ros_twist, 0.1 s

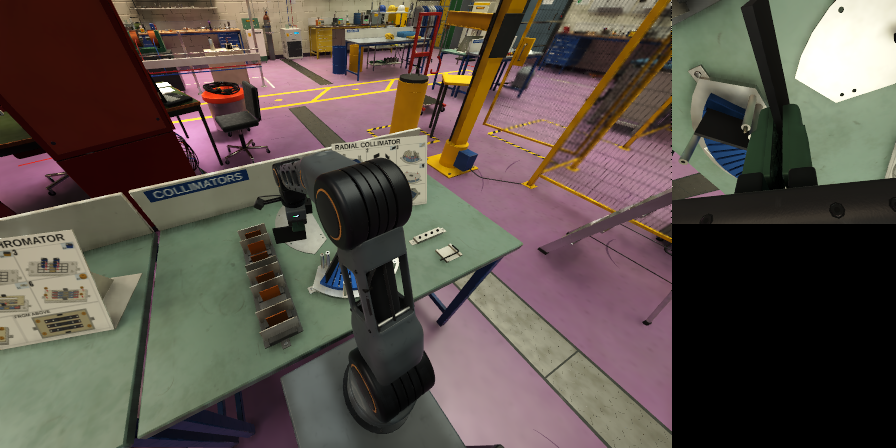R 508 15 173, 1 0 -100, 97 -23 1, 4. Base. Camera 13 130 675, 63 -32 -71, -45 -89 0

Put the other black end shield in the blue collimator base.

twist: {linear: {x: -0.126, y: -0.238, z: 0.017}, angular: {x: -0.01, y: -0.01, z: -0.46}}
gripper: {position: 0.000}
cmd_vel: {linear: {x: 0.000, y: 0.000}, angular: {z: 0.00}}
